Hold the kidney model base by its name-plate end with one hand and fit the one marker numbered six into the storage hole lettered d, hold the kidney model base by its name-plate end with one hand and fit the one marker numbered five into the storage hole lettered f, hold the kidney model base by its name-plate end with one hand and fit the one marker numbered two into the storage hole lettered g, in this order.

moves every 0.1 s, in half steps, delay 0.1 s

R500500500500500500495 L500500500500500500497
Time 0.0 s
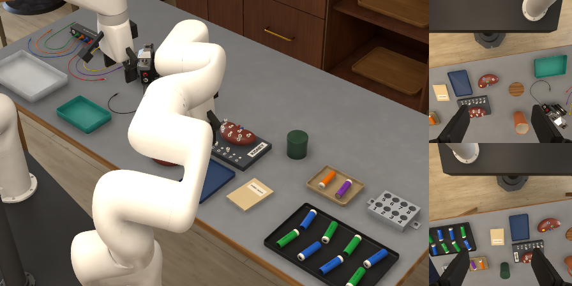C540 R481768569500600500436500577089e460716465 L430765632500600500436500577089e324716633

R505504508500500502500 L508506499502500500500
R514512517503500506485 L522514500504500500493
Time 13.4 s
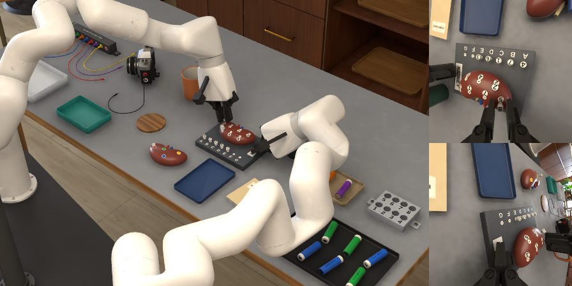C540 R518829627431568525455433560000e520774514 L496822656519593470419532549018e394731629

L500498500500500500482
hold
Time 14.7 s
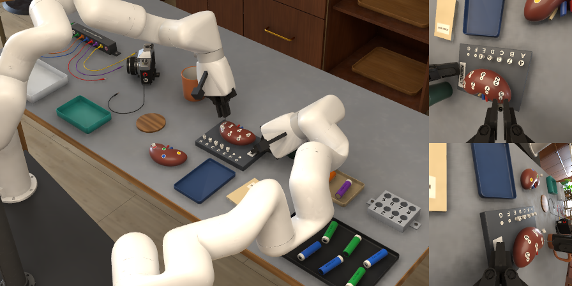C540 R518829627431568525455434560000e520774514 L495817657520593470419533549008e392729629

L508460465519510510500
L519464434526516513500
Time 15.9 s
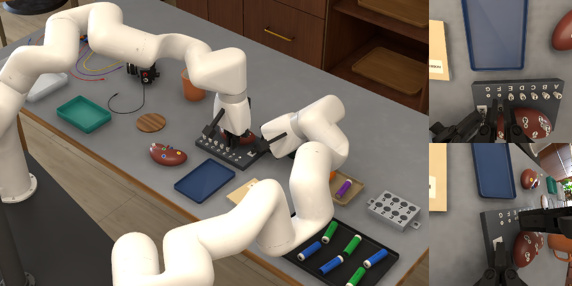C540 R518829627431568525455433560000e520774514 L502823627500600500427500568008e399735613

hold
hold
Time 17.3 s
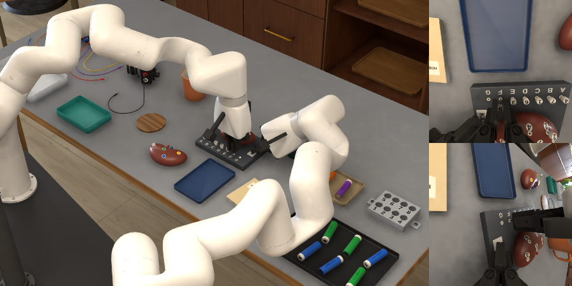C540 R518829627431568525455434560000e520774514 L502825627500600500427500568008e400735613

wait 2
L500506500
L500510500
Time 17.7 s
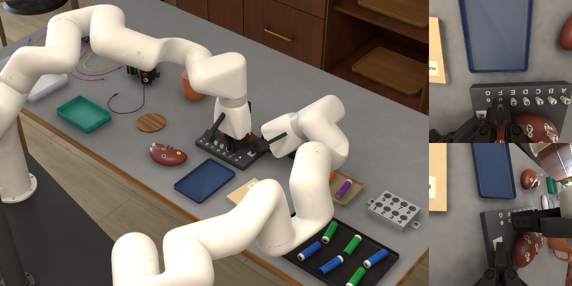C540 R518829627431568525455434560000e520774514 L502826627500600500427500568008e400735613

L500514500
L500516500
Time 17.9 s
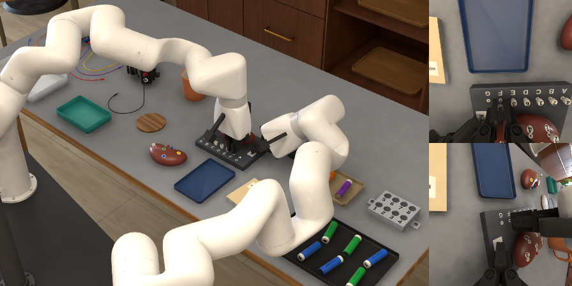C540 R518829627431568525455434560000e520774514 L502826627500600500427500568008e400736613

L498514500
L498516500
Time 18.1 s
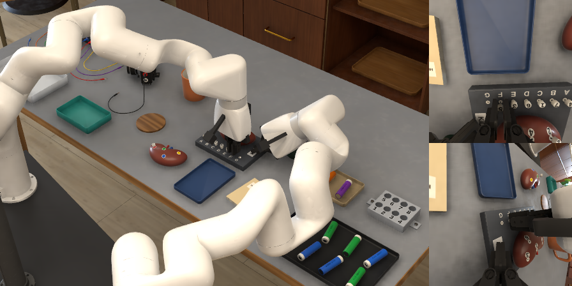C540 R518829627431568525455434560000e520774514 L502827627500600500427500568008e400736613

hold
hold
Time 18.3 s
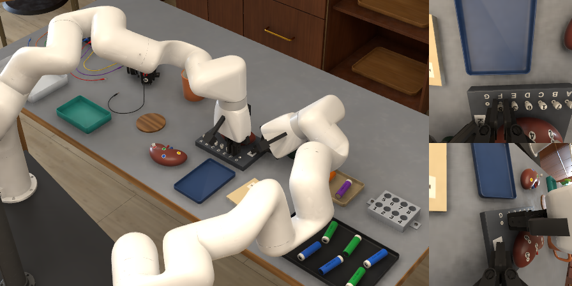C540 R518829627431568525455434560000e520774514 L502828627501600500427500568008e400736613

hold
L500504500
L500502500500500502510
L500502500500500502505
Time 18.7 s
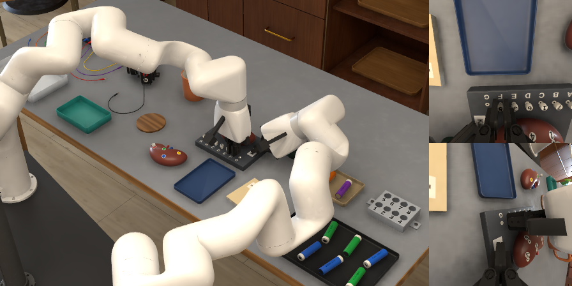C540 R518829627431568525455434560000e520774514 L502828627501600500427500568008e400736613

hold
hold
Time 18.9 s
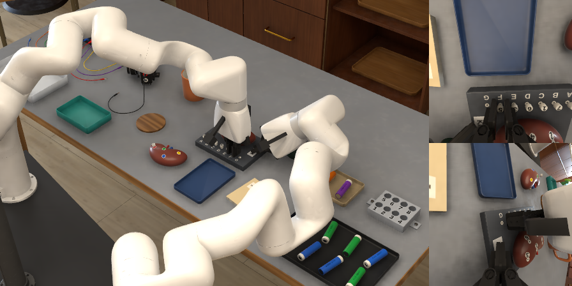C540 R518829627431568525455434560000e520774514 L502829627500600500427500568014e401736613

L502498502
L502484502
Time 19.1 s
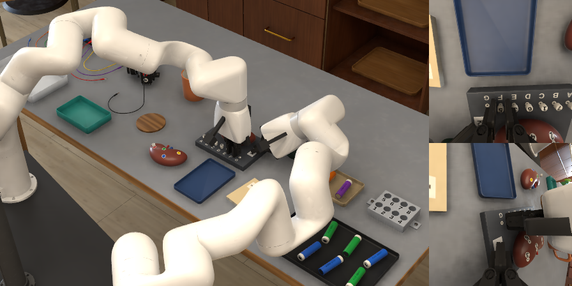C540 R518829627431568525455434560000e520774514 L502829627500600500427500568014e401736613

L500468504500500498500
L492460517503502488503
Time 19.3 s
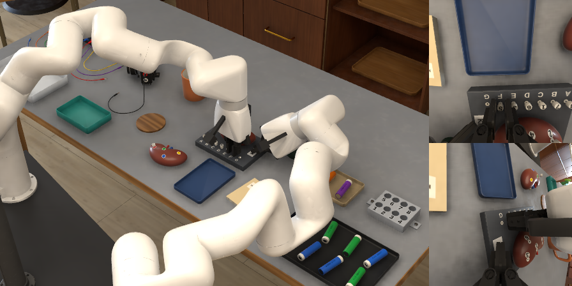C540 R518829627431568525455434560000e520774514 L502827627500600500427500568014e401736613

L481468530507506477505
L474476541509508469500
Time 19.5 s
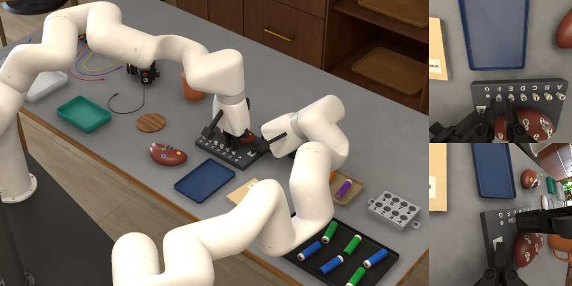C540 R518829627431568525455434560000e520774514 L500822630507600502428504569019e395730613

L474478539508508467500
L472480541510508467500
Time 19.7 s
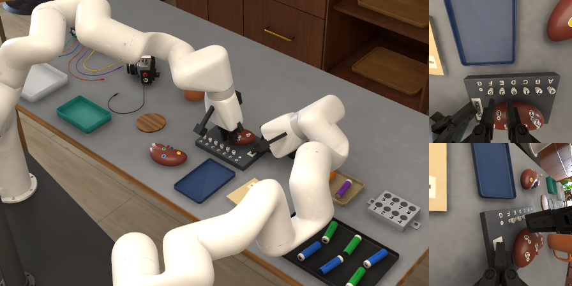C540 R518829627431568525455433560000e520774514 L499820633516599504430508571019e392728614

L472486541510508467504
L474490539508508467500
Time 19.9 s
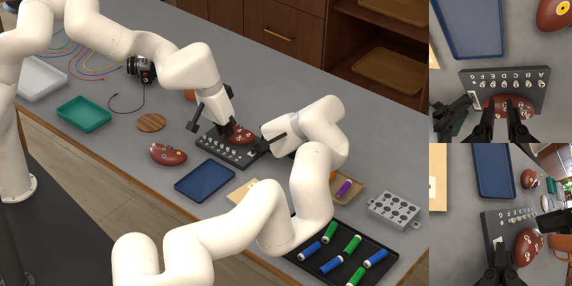C540 R518829627431568525455433560000e520774514 L496819637527596507433513573021e385723615

L475492543508508467500
L478496537509508469500
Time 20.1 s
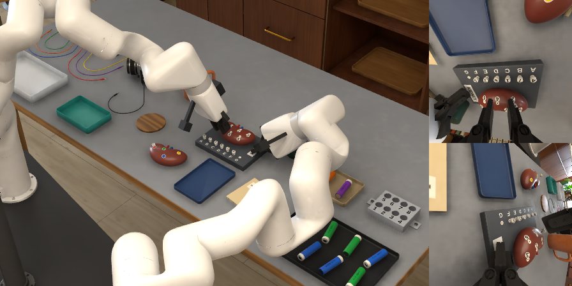C540 R518829627431568525455434560000e520774514 L492817642541591509438520576023e377719617

L481498528507506475500
L490498519504502485500
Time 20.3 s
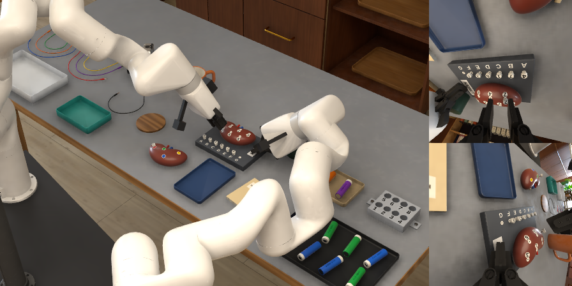C540 R518829627431568525455434560000e520774514 L490817645549586511442523578023e375717618

L497500510
hold
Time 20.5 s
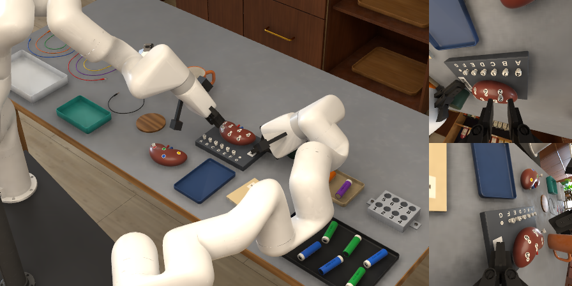C540 R518829627431568525455434560000e520774514 L490817646551585511443524578023e374717619

L500502500500500500500
hold
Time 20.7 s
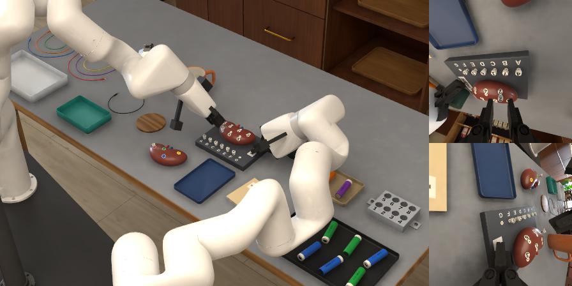C540 R518829627431568525455434560000e520774514 L490817646551585511443524578023e374717619

hold
L510512501
L517524504500500500495
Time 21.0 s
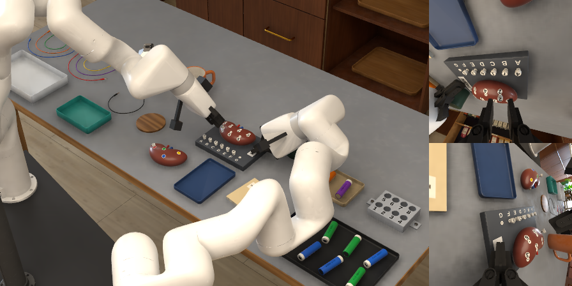C540 R518829627431568525455434560000e520774514 L490817646552585511443524578023e375717619

L517530504
L513522507
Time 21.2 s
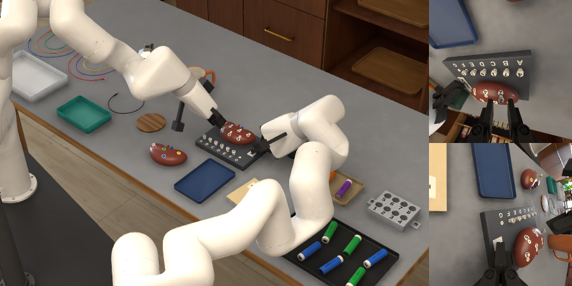C540 R518829627431568525455433560000e520774514 L491820646551585511443524579019e378719619

L510512503
hold
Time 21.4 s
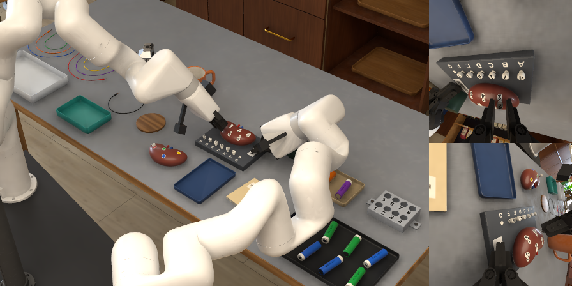C540 R518829627431568525455434560000e520774514 L492821647552585511443524578018e379719619

hold
L500500500500500500482
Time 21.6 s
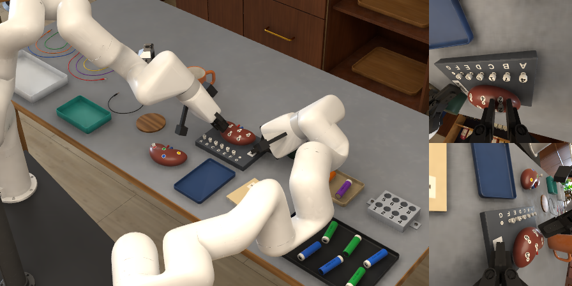C540 R518829627431568525455434560000e520774514 L493822647552585511443524578018e380720619

L500500500
hold
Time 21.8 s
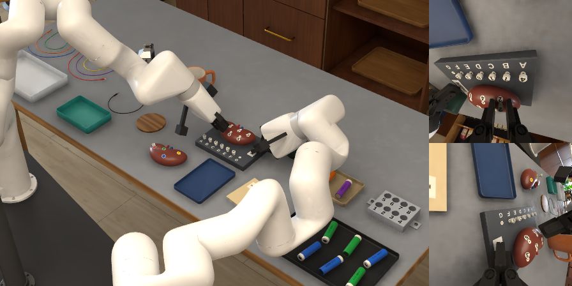C540 R518829627431568525455434560000e520774514 L493822647552585511443524578017e380720619

hold
hold
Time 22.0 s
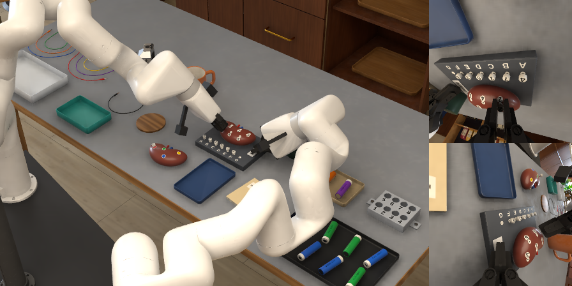C540 R518829627431568525455434560000e520774514 L493822647552585511443524578009e380720619

hold
L498496500
L496492500
L492484499
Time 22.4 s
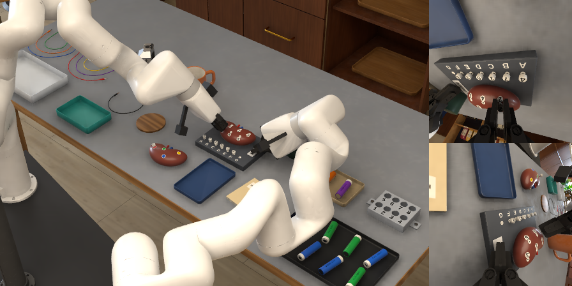C540 R518829627431568525455434560000e520774514 L493822647552585511443524579008e379719619

L488480497
L486476498
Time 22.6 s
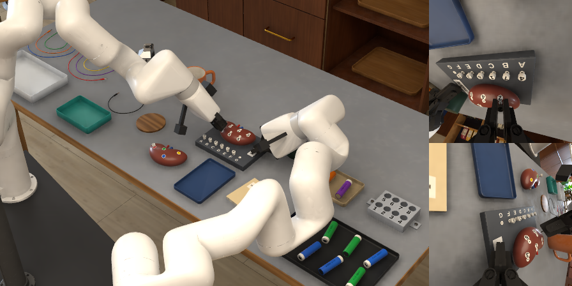C540 R518829627431568525455434560000e520774514 L492821647552585511443524579008e378719619

L489478495500500502500
L506488479498502514500
